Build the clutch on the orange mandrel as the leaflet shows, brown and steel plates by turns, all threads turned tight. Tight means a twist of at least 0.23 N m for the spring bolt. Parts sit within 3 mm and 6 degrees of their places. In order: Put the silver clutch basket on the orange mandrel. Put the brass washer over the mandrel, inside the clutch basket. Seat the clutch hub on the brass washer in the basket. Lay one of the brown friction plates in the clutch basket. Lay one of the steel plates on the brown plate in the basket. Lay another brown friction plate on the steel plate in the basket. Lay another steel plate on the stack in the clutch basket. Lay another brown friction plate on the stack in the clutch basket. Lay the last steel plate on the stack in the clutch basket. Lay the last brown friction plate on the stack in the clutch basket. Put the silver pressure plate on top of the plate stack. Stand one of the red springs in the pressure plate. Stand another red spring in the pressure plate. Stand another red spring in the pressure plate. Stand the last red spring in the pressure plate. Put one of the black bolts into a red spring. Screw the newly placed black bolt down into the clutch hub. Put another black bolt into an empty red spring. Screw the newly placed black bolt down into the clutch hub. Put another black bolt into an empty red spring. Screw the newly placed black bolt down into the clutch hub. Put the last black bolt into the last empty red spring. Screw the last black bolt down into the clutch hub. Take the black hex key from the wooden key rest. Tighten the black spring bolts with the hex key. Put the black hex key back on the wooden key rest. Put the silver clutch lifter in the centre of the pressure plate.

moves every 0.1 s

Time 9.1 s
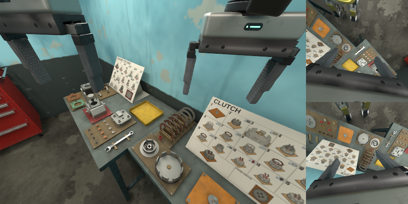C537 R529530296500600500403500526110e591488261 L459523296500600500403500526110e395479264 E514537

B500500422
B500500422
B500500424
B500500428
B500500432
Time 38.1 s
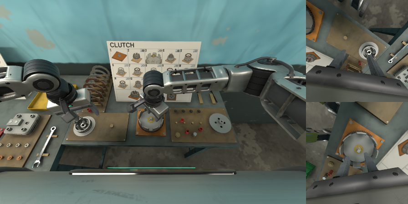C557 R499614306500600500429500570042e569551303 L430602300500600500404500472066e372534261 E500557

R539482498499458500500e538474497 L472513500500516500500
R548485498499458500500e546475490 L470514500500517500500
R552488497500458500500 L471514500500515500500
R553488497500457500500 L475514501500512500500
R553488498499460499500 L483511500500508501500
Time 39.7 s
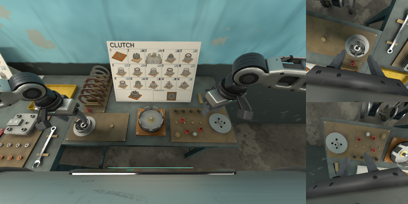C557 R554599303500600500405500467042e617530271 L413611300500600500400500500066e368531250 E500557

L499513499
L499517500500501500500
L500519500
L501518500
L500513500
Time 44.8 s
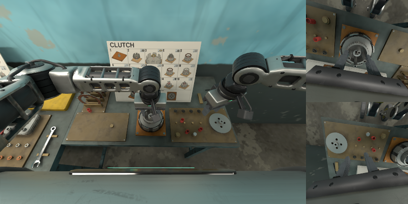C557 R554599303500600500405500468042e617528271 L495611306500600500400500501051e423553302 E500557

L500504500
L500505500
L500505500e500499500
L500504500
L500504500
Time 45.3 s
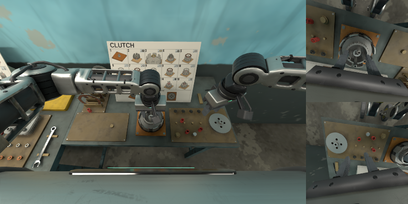C557 R554599303500600500405500468042e617528271 L495614306500600500400500501051e423554302 E500557

L500504500
L500504500
L500504500
L500504500
hold
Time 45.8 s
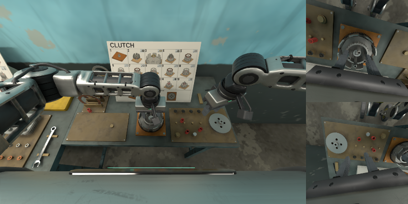C557 R554599303500600500405500467042e617528271 L495617306500600500400500501051e423555301 E500557

hold
L500500500500500500511
hold
hold
hold
L500499500
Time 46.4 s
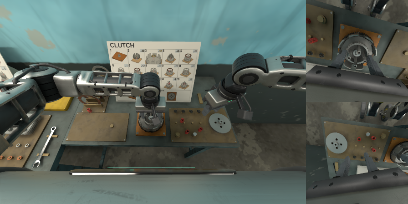C557 R554599303500600500405500467042e617528271 L495617306500600500400500501062e423555301 E500557

L500495499
L499489500500501500500
L495482502500510500500
L488477503500520500460
L475479507500526500460
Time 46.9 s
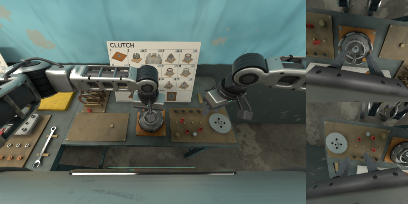C557 R554599303500600500405500467042e617528271 L492610307500600500401500517062e420551302 E500557

L463484511500530500460
L454489513500531500500
L450491514500532501460
L449492515500532501500e459480480
L449492515499532500500e461480477
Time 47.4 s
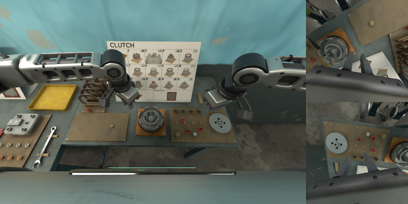C557 R554599303500600500405500468042e617528271 L467603314500600501427500569022e398540295 E500557

L449491514499532500500
L448491514500532501500
L449492515501532501500
L449492515500531500500
L449491515500528500500
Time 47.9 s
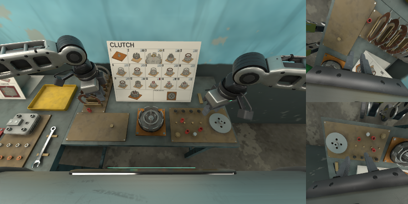C557 R554599303500600500405500467042e617528271 L439598322500600500479500598020e381533280 E500557

L451492514500524501500
L457494512500515501500
L466495510
L479497506
L489499503
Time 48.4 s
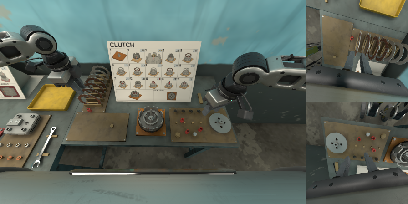C557 R554599303500600500405500468042e617528271 L419595328500600500502500600020e376530271 E500557

hold
hold
L500500500
Le500495501
hold
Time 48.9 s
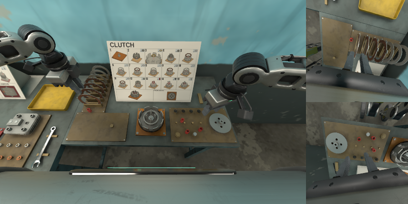C557 R554599303500600500405500468042e617528271 L417595329500600500502500600020e375529271 E500557

hold
hold
L500503500
L501506500
L501512500
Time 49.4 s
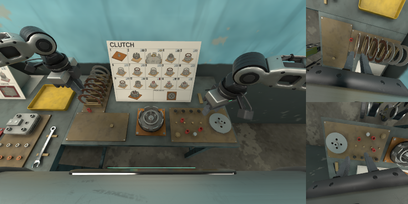C557 R554599303500600500405500467042e617528271 L418596329500600500502500600020e376529271 E500557

L500517500
L500518500
L500517500
L500512501
L500507500
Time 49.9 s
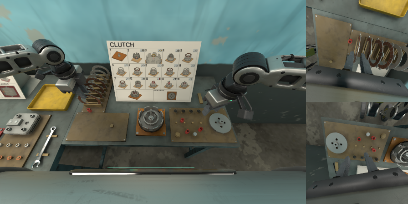C557 R554599303500600500405500467042e617528271 L418605329500600500502500600020e376532272 E500557

hold
hold
L500500500500500500480
hold
hold
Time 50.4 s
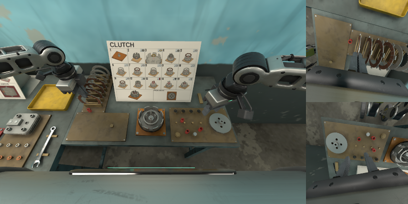C557 R554599303500600500405500468042e617528271 L418605329500600500502500600002e376532272 E500557

hold
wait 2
L500495500
L500489500
L503481500501501499500
L507477499503503498500
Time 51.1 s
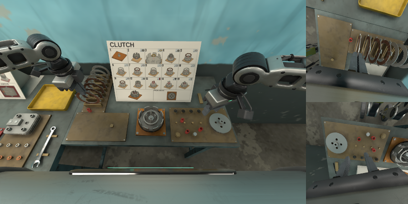C557 R554599303500600500405500467042e617528271 L419599328501600501503499600002e376531271 E500557

L513481497506506496500
L520487496509509494500
L524494494511510492500
L526498493511511492500
L527499492512511492500
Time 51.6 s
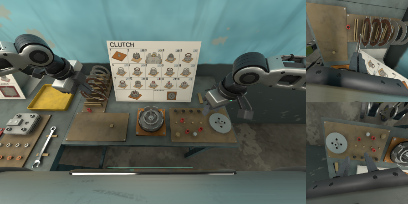C557 R554599303500600500405500467042e617528271 L431594326515597518519479596002e373530265 E500557

L528499492512511491500
L528498492512512491500
L528498492512512492500
L527499492511511492500
L528499491511511492500
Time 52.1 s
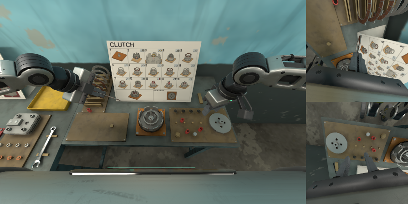C557 R554599303500600500405500467042e617528271 L446593321535587534534455583002e371531259 E500557

L528499491512511492500
L528500491512511491500
L527501491512512491500
L527501491512512492500
L528502490512511492500e502506503
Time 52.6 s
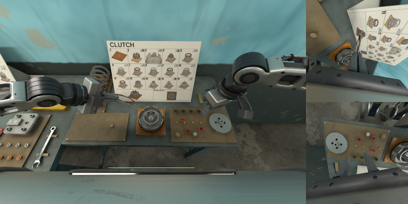C557 R554599303500600500405500467042e617528271 L461594316557571542540432561002e370535257 E500557

L528503490511511492500
L527502491511512492500
L527503490512511492500
L526503489512511492500
L526504488512511491500
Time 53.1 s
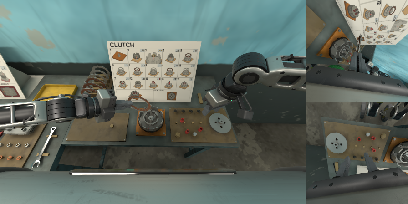C557 R554599303500600500405500468042e617528271 L476596310575551541539415535002e372542260 E500557

L524507487512511492500
L522511485511511492500
L517514486509509493500
L512515489507506495500
L507512494504504498500
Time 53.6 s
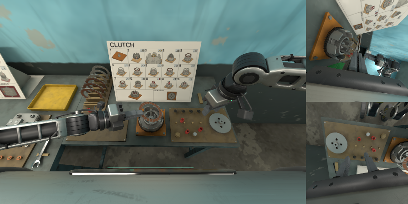C557 R554599303500600500405500467042e617528271 L486602303587535535532406514002e377556257 E500557

L503508498
L500504500
hold
hold
L500500500
L500500500501500499500
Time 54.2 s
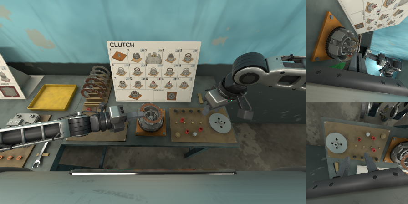C557 R554599303500600500405500467042e617528271 L486604303587535534532406513002e377557257 E500557

hold
L500500500500500500500
hold
hold
L500504499
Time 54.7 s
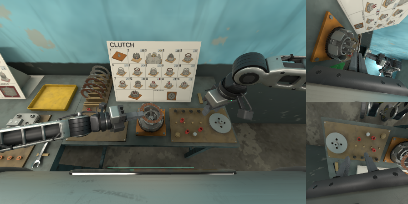C557 R554599303500600500405500467042e617528271 L486604303587534535532406513002e377557256 E500557

L500508499
L500514500
L500518500
L500519501
L500516500
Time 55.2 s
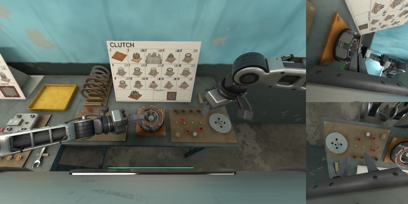C557 R554599303500600500405500467042e617528271 L486612303587534535532406513002e380562255 E500557

L500511500
L500506500
hold
hold
hold
L500500500500500500510
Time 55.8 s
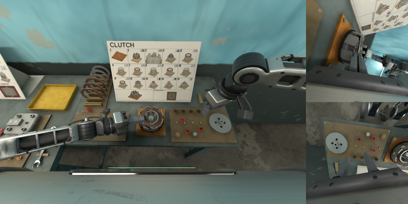C557 R554599303500600500405500468042e617528271 L486615303587534535532406513002e380564255 E500557

L500500500500500500507
hold
hold
L499500500
L497499499
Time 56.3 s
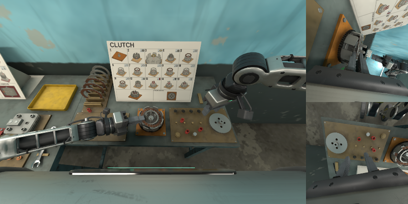C557 R554599303500600500405500468042e617528271 L486615303587534535532406513008e380564255 E500557

L494497498
L491495496
L488493498499499501500
L486493502497498502500
L483494509494495503512
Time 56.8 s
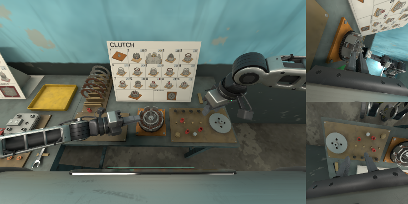C557 R554599303500600500405500467042e617528271 L481612302586536535533407515009e377558253 E500557

L480494517492492505500
L478494522490490507500
L478494525489489508500
L478494525488489508500
L477494524488489508500
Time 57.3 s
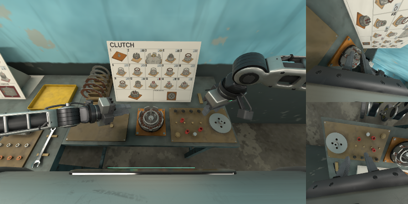C557 R554599303500600500405500468042e617528271 L469609314573554542539417539021e373544261 E500557

L476493524488489508500
L477493525488489509500e501471516
L477493525489489509500
L477494524489489508500
L476494524488488508500
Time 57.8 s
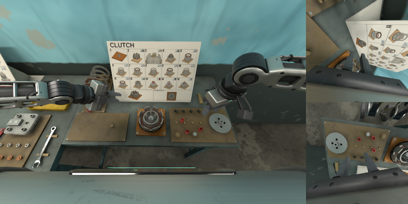C557 R554599303500600500405500467042e617528271 L456605327554573541540434564021e374529269 E500557

L477493524488489508500
L477493524488489508500
L477493523488489508500
L477493522488489508500
L477492523489488508500
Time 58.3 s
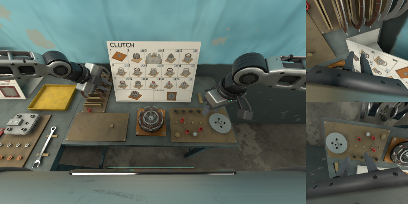C557 R554599303500600500405500467042e617528271 L443602340534589532532457585021e379521277 E500557

L477493523489488509500
L476493522488489509500e516490520
L476494522488489508500e518490521
L476495522489489508500
L476497522489489508500
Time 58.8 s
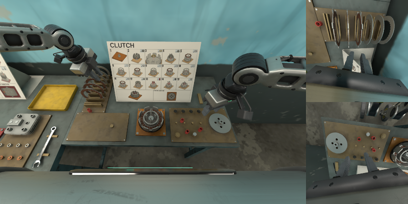C557 R554600303500600500405500468042e617528271 L430598353513598516517482597021e387517287 E500557

L476498522489489508500
L478497520490490507500
L481497517492492506500
L486499513495495504500
L492500509
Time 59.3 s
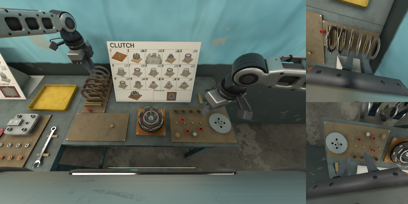C557 R554600303500600500405500468042e617528271 L419597362501600500502500600021e399519297 E500557

L495500504
hold
hold
L500500501500500501500
hold
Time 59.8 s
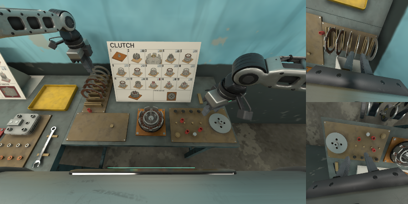C557 R554600303500600500405500467042e617528271 L418597364500600500502500600021e400520297 E500557

hold
hold
hold
L500502500
L500506500
L500512500
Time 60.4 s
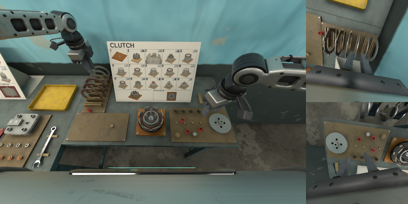C557 R554600303500600500405500467042e617528271 L418599364500600500502500600021e400520298 E500557

L500516500
L500518500
L500517500e504507502
L500512500e503504501
L500507500e501502501
